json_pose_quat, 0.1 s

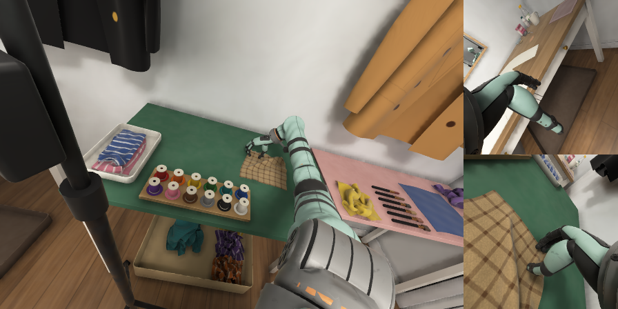R 383 -703 14, -2 -6 -100, 91 42 -5, 34, tips 12 15 104, 18 59 105, 3 64 105. L 666 220 168, 0 0 -100, -99 -16 0, 81, tips 13 10 103, 18 -89 104, 3 -89 105. Base. Head -55 30. Camera 211 -75 497, 31 -71 -63, -78 -57 26
{"right": {"position": [0.383, -0.703, 0.014], "rotation": [0.008, 0.538, 0.842, -0.032], "gripper": 0.034, "thumb": [0.012, 0.015, 0.104], "index": [0.018, 0.059, 0.105], "middle": [0.003, 0.064, 0.105]}, "left": {"position": [0.666, 0.220, 0.168], "rotation": [0.001, 0.762, -0.647, 0.000], "gripper": 0.081, "thumb": [0.013, 0.010, 0.103], "index": [0.018, -0.089, 0.104], "middle": [0.003, -0.089, 0.105]}, "base": [0.000, 0.000, 0.000], "head": [-0.961, 0.523]}

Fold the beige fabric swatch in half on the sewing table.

{"right": {"position": [0.392, -0.699, 0.011], "rotation": [0.007, 0.538, 0.842, -0.034], "gripper": 0.037, "index": [0.018, 0.065, 0.105]}}
